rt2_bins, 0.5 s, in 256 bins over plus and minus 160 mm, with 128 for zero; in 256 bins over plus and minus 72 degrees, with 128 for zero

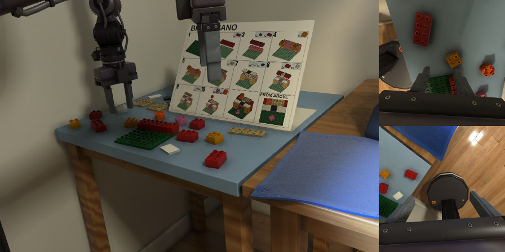R 372 44 1011, 0 0 -100, 0 -100 0, 110. L 148 470 833, 0 0 -100, 82 58 0, 47. Base. Camera 314 -541 1129, 2 94 -35, 99 -6 -9

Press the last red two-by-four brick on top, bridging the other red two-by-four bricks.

0 128 128 128 128 128 128 0 69 150 110 128 128 108 145 128 128 128
